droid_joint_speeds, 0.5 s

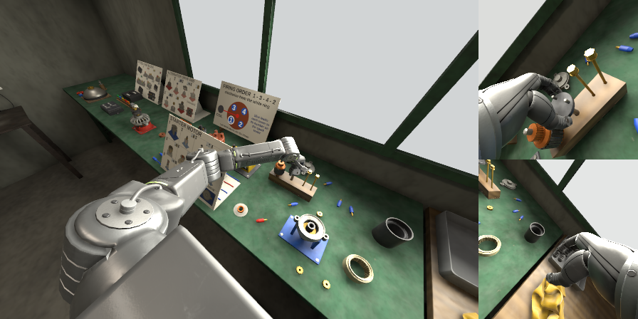R joints 120 91 -119 123 75 -57 26, 452 -360 273, -1 0 -100, 99 17 -1, 31, tips 13 17 105, 20 61 105, 5 61 105, -9 34 55, -18 32 50. L joints 55 32 -61 77 40 -59 34, 645 163 114, 0 0 -100, -99 16 0, 44, tips 13 -11 105, 21 -68 105, 5 -68 105, -8 -33 52, -17 -33 47. Torso joints 748. Base. Camera 117 51 661, 55 45 -70, 64 -77 0

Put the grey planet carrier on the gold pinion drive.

[0.00, 0.00, 0.00, 0.00, 0.00, 0.00, 0.00, 0.62, 0.000, 0.000, 0.000, 0.000, 0.000, 0.000, 0.000, 0.000, 0.000, 0.000, 0.000, 0.000, 0.000, 0.000, 0.000, 0.14, 0.09, 0.03, 0.50, 0.04, -0.44, 0.25, 0.64, 0.000, 0.000, 0.000, -0.001, -0.002, 0.000, 0.000, 0.000, 0.000, 0.000, 0.000, -0.005, 0.000, -0.002, -0.003, 0.001, 0.000, 0.000, 0.000]
